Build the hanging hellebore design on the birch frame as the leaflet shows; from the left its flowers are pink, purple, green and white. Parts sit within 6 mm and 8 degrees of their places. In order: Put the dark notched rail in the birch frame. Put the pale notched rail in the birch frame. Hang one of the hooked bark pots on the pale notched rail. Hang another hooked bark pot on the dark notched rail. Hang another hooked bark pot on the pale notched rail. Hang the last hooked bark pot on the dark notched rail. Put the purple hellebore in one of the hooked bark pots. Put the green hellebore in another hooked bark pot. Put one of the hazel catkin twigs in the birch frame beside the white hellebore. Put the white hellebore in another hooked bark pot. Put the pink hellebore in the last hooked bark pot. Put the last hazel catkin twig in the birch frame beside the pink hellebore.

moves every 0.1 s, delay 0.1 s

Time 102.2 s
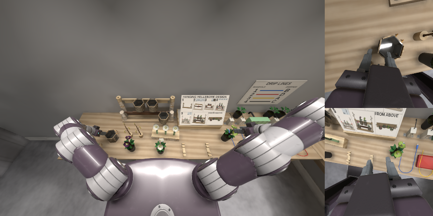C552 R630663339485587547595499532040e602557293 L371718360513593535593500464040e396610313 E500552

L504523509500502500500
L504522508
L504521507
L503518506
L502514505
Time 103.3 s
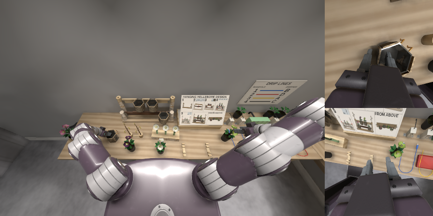C552 R630663339485587547595499532040e602557292 L374734366514593535592500461040e399628315 E500552

hold
L500499499
hold
hold
hold
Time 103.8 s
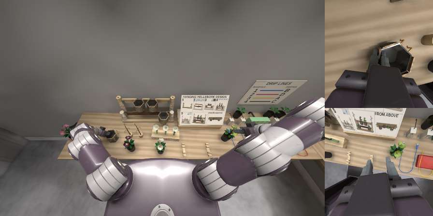C552 R630663339485587547595499532040e602557292 L374734366514593535592500461011e399628315 E500552

L499487499
L500474500
L504464505500497500500
L510462511499494499500
L515462519499489499500
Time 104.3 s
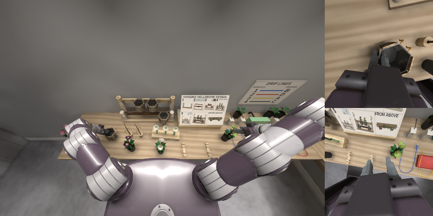C552 R630663339485587547595499532040e602557292 L375724368513593535594501465011e399619316 E500552

L520465525499484499500
L521469526499482499500
L518472524499482498500
R500499498 L513475520500482498500
L508479517500483499500
